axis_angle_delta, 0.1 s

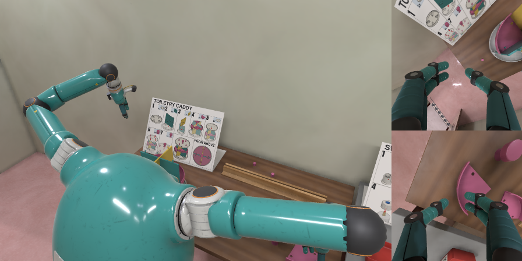R 305 -488 830, 8 6 -100, 82 57 10, 30, tips 0 -24 145, 12 23 147, -12 23 147. L 439 402 1097, 32 12 -94, -64 -71 -30, 30, tips 0 24 146, 12 -23 147, -12 -23 147. Base. Camera -410 -479 1753, 72 43 -55, 50 -87 -3

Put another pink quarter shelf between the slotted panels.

right position: -0.1 0.0 -0.3; rotation: -0.76 -0.65 0.07 0.1; gripper: 3.0; thumb: 0.0 0.0 0.0; index: 0.0 0.0 0.0; middle: 0.0 0.0 0.0
left position: 0.0 0.0 0.0; gripper: 3.0; thumb: 0.0 0.0 0.0; index: 0.0 0.0 0.0; middle: 0.0 0.0 0.0
base: 0.0 0.0 0.0
